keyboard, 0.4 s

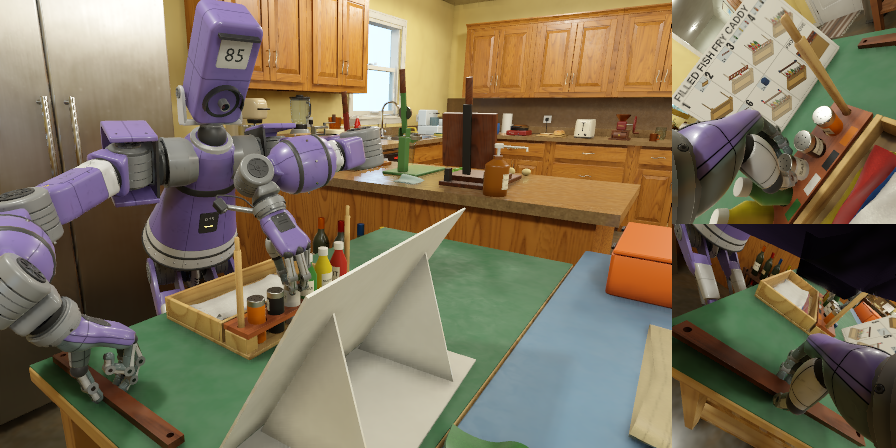R -335 409 576, 0 100 0, 62 0 79, 18, tips 14 29 124, 23 62 125, 6 63 125, -11 43 56. L -84 332 794, 13 98 13, -60 -3 80, 23, tips 15 -25 124, 24 -63 125, 6 -64 125, -10 -43 56. Base. Camera 424, 0 26 97, 100 -1 0

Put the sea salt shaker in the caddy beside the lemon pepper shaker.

R> x14 thumb 1 0 0 L> f1 z4 thumb -2 28 8 index 2 -16 5 middle 1 -13 5
